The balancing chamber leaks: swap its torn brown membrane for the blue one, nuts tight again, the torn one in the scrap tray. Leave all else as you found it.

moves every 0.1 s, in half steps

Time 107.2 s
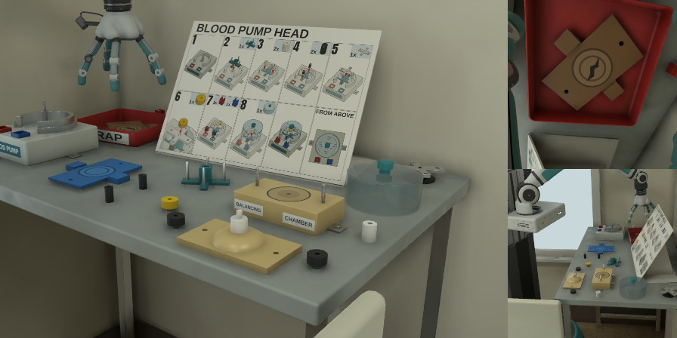C517 R427549579502600509595495530158t500406645i597468639m555576644r445575644l403468639e406439485

R496448462517516499500i498501502l503501502
R497456450517518499500i497501502l503501502
R496464437517518499500i497501502l503501502
R494474422519520500500i497501502l503501502
R494486403521526501500i497501502l503501502
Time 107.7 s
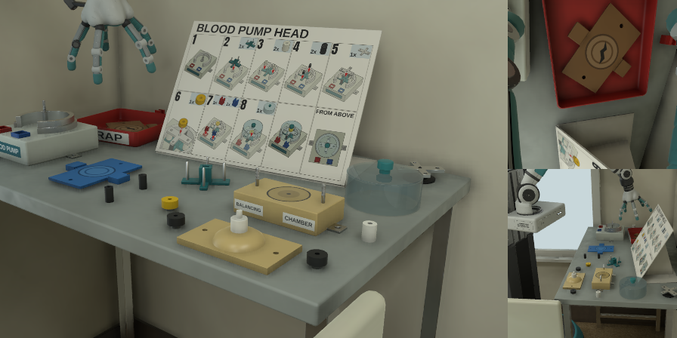C517 R426538563507596527599491509158t500406645i593470642m555576644r445576644l407470642e402420466

R496496392517528504500i497501502l503501502
R497498391511528505500i497501502l503501502
R499500392503528507500
R501500393497526508500
R505500393492526509500
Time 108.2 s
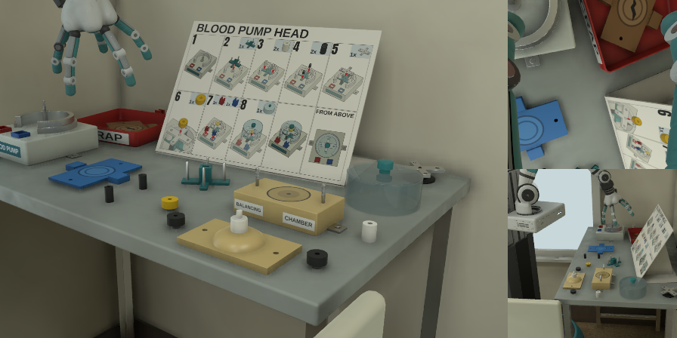C517 R425538536510594532599495484158t500406645i590471644m555576644r445576644l410471645e399409445

R508498393483528511500
R508504400481528511500
R507512412479526510500
R509524427479522510500
R508536441480520509500
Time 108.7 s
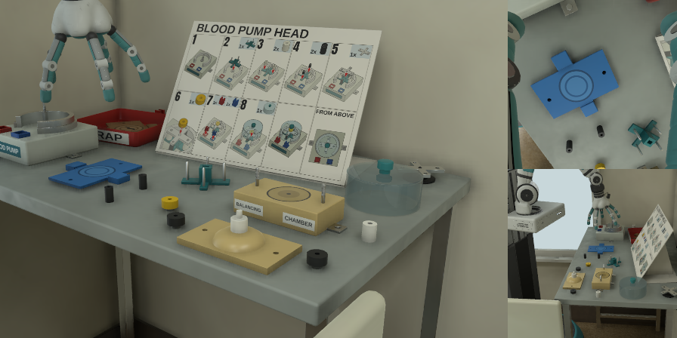C517 R427541511506599514592501461158t500406645i590471644m555576644r445576644l411471645e398406436

R508550455483518508500
R506558468483518508500
R503564481487516506500
R501568491493512503500
R499562497496506502500
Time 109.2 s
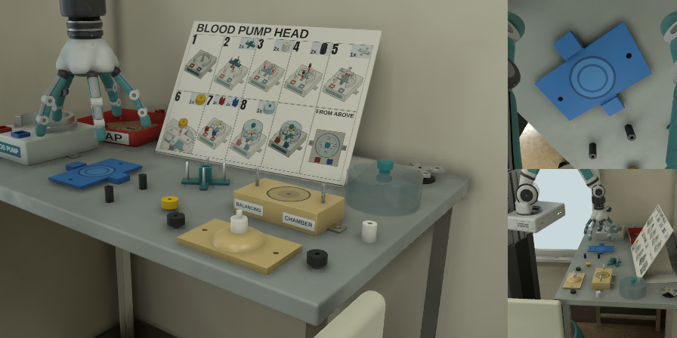C517 R428558503501600501585500447158t500406645i590471644m555576644r445576644l411471645e405411449

R501550498
R501532498
R499512497
hold
R499498497
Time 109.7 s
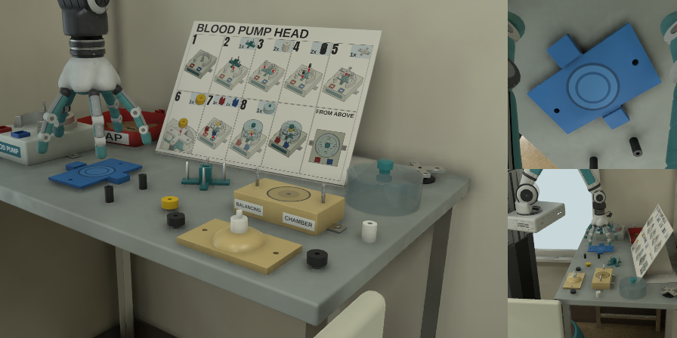C517 R428565503500600500584500446158t500406645i590471644m555576644r445576644l411471645e408415455

hold
hold
R499516497500502500500t500498499i502500499m502502499r498502499l498499499
R498534499
R498544499500502500500t500498499
R500546500t500499499l499500499
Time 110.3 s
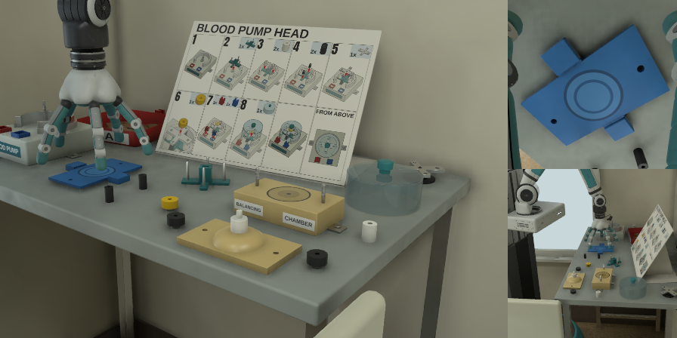C517 R428571503500600500584500445158t500404644i591471644m556577644r444577644l409470644e410418461

R501540498
R499530497
R498520496
R499516497
hold
